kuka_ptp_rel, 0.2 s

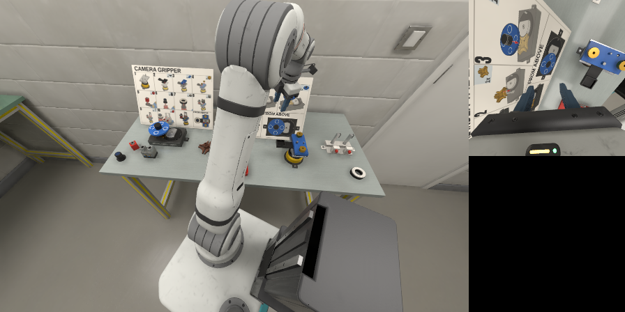R joints 91 19 93 7 61 37, 72 -549 215, 10 -12 -99, -74 65 -15, 52. Torso joints 407. Base. Head -62 52. Camera -41 83 632, 29 -54 -79, -88 -47 0

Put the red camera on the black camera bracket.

PTP_REL {A1 -3.94, A2 -0.45, A3 -0.47, A4 3.12, A5 -1.19, A6 -4.74}
